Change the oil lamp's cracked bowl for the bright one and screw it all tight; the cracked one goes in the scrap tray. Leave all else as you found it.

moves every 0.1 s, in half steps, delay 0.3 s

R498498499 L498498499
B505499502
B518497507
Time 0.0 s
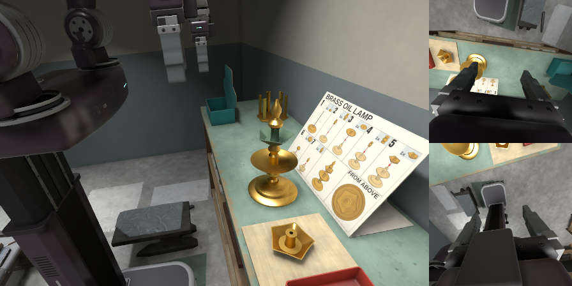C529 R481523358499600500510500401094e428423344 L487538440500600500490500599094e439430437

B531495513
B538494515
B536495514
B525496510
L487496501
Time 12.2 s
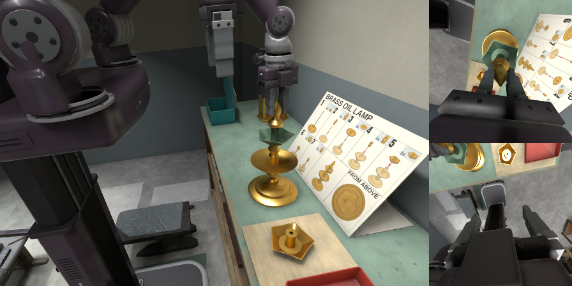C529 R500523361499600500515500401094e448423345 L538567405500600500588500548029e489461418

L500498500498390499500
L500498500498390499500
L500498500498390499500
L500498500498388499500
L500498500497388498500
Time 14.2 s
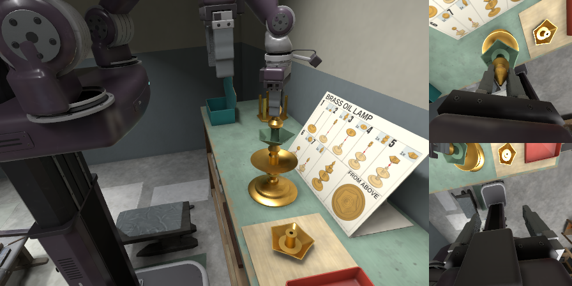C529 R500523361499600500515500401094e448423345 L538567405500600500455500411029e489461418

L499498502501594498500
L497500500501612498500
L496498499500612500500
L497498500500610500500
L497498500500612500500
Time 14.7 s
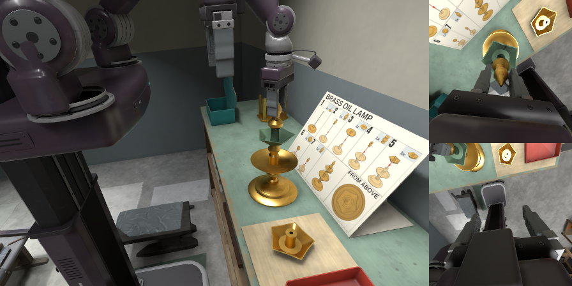C529 R500523361499600500515500401094e448423345 L539567405501600500421501439039e488461418

L497498500500610500500
L497498500500612500500
L497500500501610498500
L497500500501610498500
L497498500500610500500
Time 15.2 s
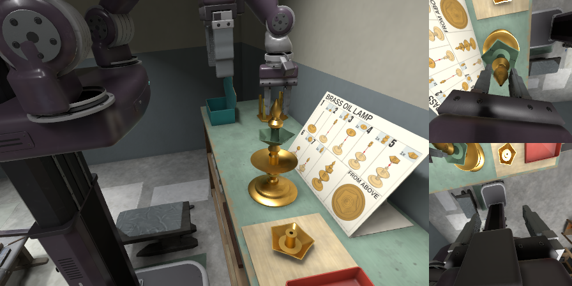C529 R500523361499600500515500401094e448423345 L538567405500600500407500538039e488461418

L496498502502612501500
L498498503503610500500
L497498500501612498500
L498498499500612500500
L497498500500610500500
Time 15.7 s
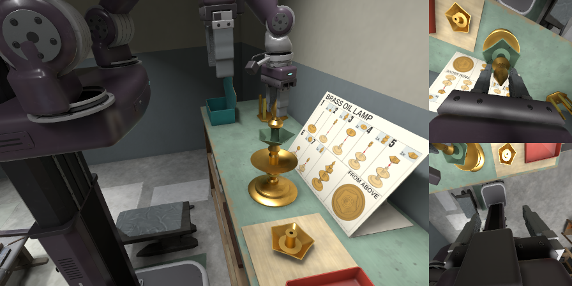C529 R500523361499600500515500401094e448423345 L538567405500600500486500599039e488461418

L499498502501610498500
L499498502501610498500
L497498500501612498500
L497498500501610498500
L497498500503610500500
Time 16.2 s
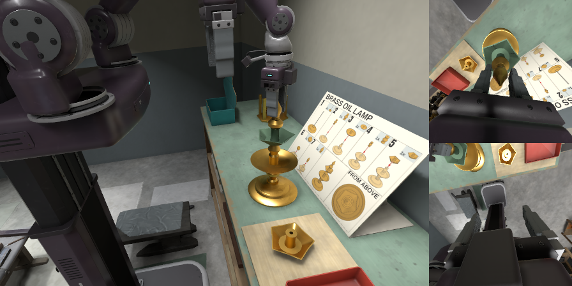C529 R500523361499600500515500401094e448423345 L538567405501600500572500570039e488461418

L497498500503610500500
L497498500500610500500
L499498502500610500500
L499498502501612498500
L497498500501612498500
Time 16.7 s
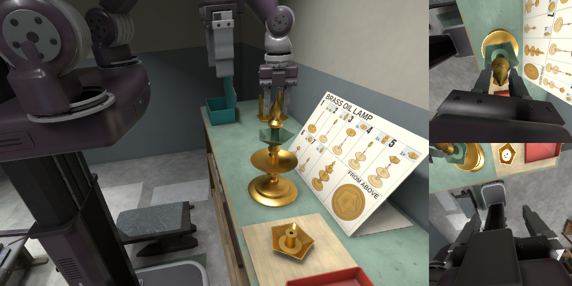C529 R500523361499600500515500401094e448423345 L538567405500600500593500463039e488462418

L497498500500610500500
L497498500500602500500
L497498500500564500500
L497498500500522500500
hold
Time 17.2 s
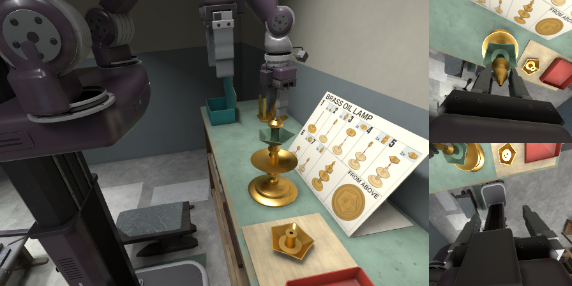C529 R500523361499600500515500401094e448423345 L538567405500600500515500401039e488462418

hold
L497498500500454500461
L497498500500408500500
L499498502498390499500
L498498499498388499500
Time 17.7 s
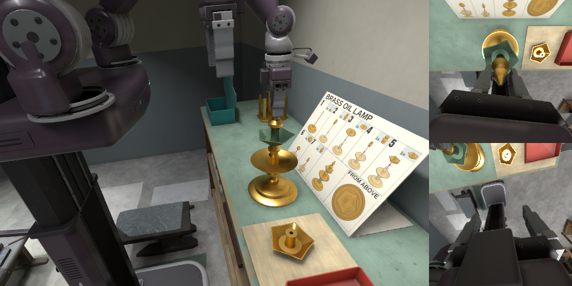C529 R500523361499600500515500401094e448423345 L538567405500600500500500400039e488462418

Re502502501 L498498499500388500500e506496499
L498498499498390499500
L498498499498390499500
L498498499497390500500
L498498499497390500500
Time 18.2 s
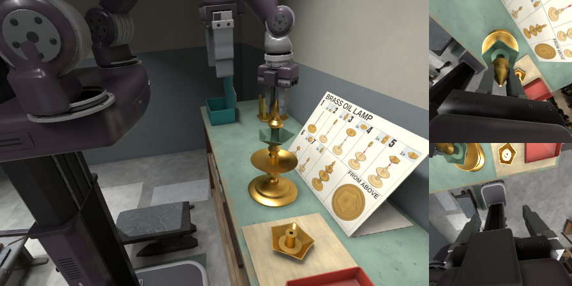C529 R500523362499600500515500401094e448423345 L538567405500600500586500449029e489461418

L500498500498390499500
L500498500498390499500
L500498500498390499500
L500498500497388500500
L500498500497390500500
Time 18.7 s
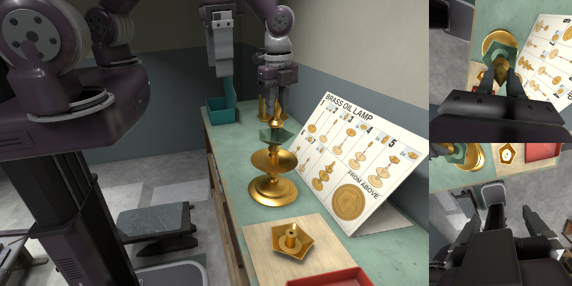C529 R500523362499600500515500401094e448423345 L538567405500600500588500548029e489461418

L500498500497390500500
L500498500497390500500
L500498500498388499500
L500498500498390499500
L500498500498388499500
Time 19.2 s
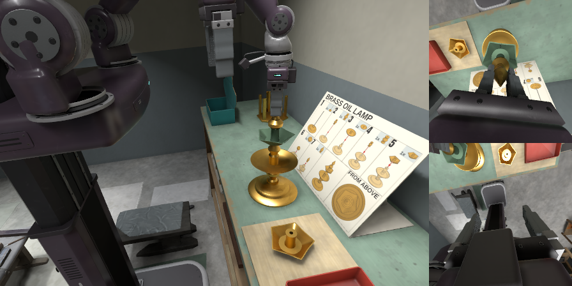C529 R500523361499600500515500401094e448423345 L538567405500600501502499600029e489461418

L500498500498390499500
L500498500498392499500
L500498500498388499500
L499498502498388499500
L499498502498388499500
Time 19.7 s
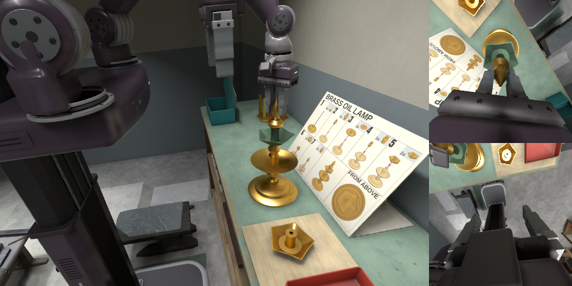C529 R500523361499600500515500401094e448423345 L538567405500600501415499553029e489461418

L499498502498390499500
L499498502498388499500
L499498502498388499500
L499498502498396499500
L499498502498436499500
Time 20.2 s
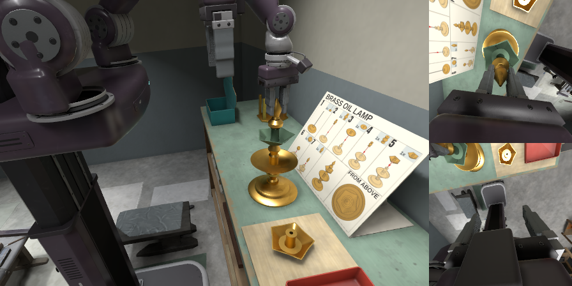C529 R500523361499600500515500401094e448423345 L538567405500600500407500463029e489461418

L499498502500478500500
L499498502500496500500
hold
hold
L499500502501548498510
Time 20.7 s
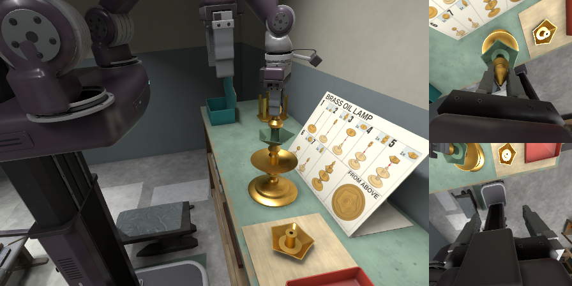C529 R500523361499600500515500401094e448423345 L538567405500600500454500411029e489461418

L499500502501594498500
L499500502501612498500
L497498500500612500500
L496498499500612500500
L496498499500612500500
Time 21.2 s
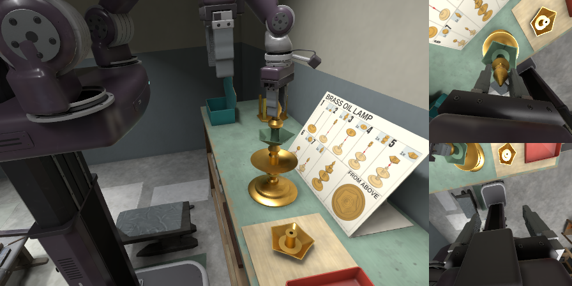C529 R500523361499600500515500401094e448423345 L539567405501600500421501439039e488461418

L497498500501610498500
L499498502501608498500
L497500500500612500500
L497500500502612501500
L497498500503612500500
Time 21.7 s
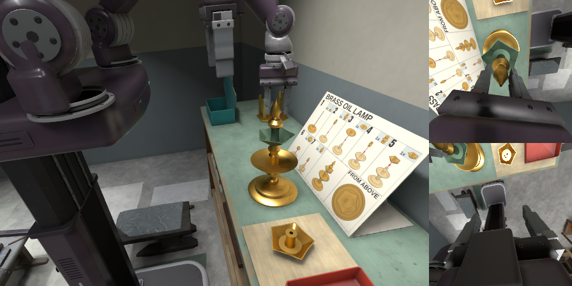C529 R500523361499600500515500401094e448423345 L539567405501600500407501538039e488461418

L497498500501610498500
L497498500500610500500
L499498502500610500500
L499498502500610500500
L497498500501610498500
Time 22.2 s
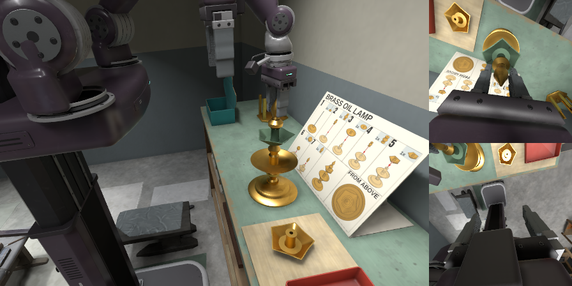C529 R500523361499600500515500401094e448423345 L538567405501600500487500599039e488461418

L497498500501610498500
L497498500501610498500
L499498502501610498500
L499498502503610500500
L497498500503612500500
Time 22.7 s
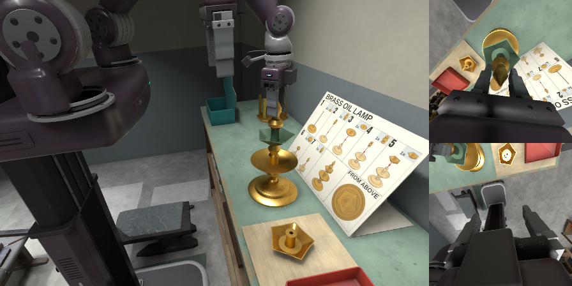C529 R500523361499600500515500401094e448423345 L538567405500600500579500561039e488461418

L497498500500610500500
L497498500500610500500
L497498500501608498500
L497498500501610498500
L497498500500610500500
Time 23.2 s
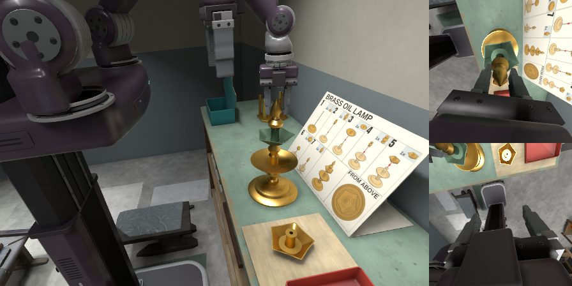C529 R500523361499600500515500401094e448423345 L539567405500600500593500463039e488462418

L497498500500610500500
L497498500501602498500
L497498500501566498500
hold
hold
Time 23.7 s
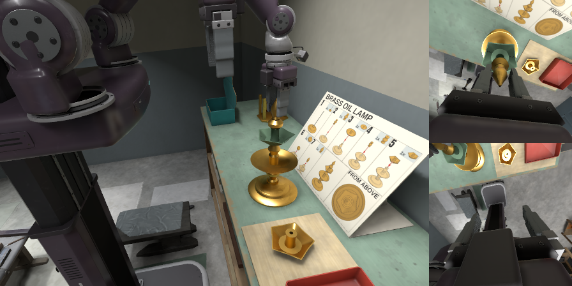C529 R500523361499600500515500401094e448423345 L538567405500600500515500401039e488462418

hold
L498498503499454502461
L498498503499408502500
L498498503500388500500
Re502502501 L499498502498388499500e506494499
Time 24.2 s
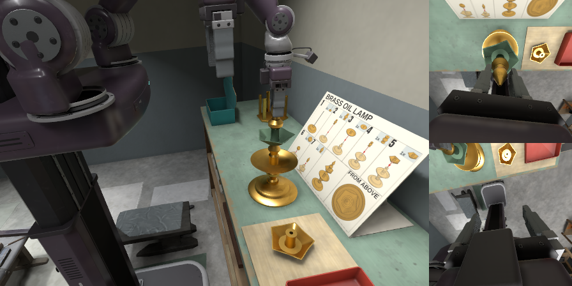C529 R500523361499600500515500401094e448423345 L538567405501600500496500400039e488461418

L499500502498388499500
L499500502500390500500
L499500502498390499500
L499500502498390499500
L500500500498388499500
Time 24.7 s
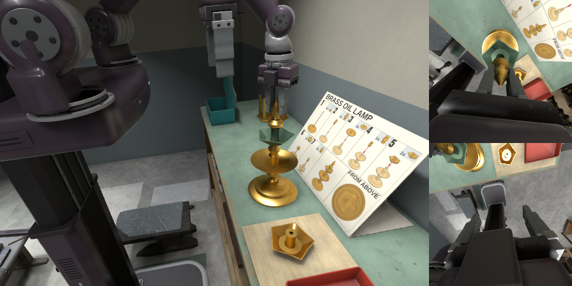C529 R500523361499600500515500401094e448424345 L538567405500600500586500449029e489461418

L500500500498388499500
L500500500497390500500
L500500500497390500500
L500498500498390499500
L502498501498388499500
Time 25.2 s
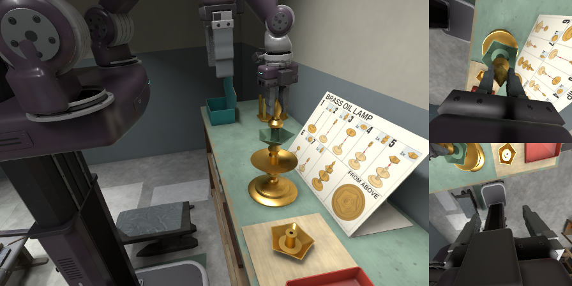C529 R500523361499600500515500401094e448424345 L538567405500600501587500549029e489461418

L502498501498390499500
L502498501498390499500
L502500501498388499500
L502500501498390499500
L500500503498390499500
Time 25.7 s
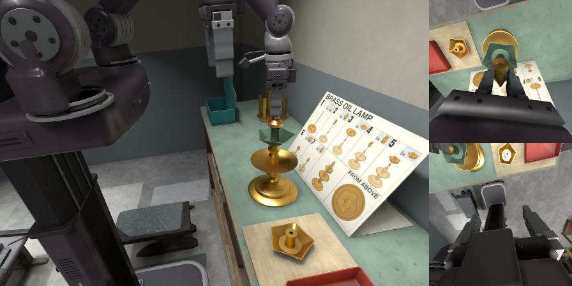C529 R500523361499600500515500401094e448424345 L538567405500600501502499600029e489461418

L500500503497390498500
L500500503497388498500
L500498503498390499500
L500498503498390499500
L500498503498388499500
